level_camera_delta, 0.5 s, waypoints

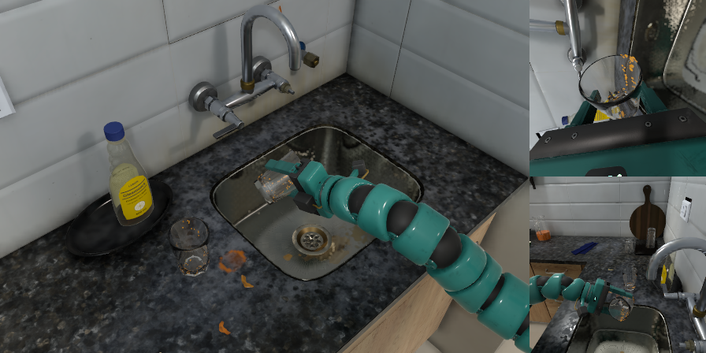R 35 708 699, -66 37 65, 46 89 -5, 67. Camera 806, 0 71 71, 100 0 0

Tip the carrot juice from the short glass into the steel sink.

R490498447568453426490
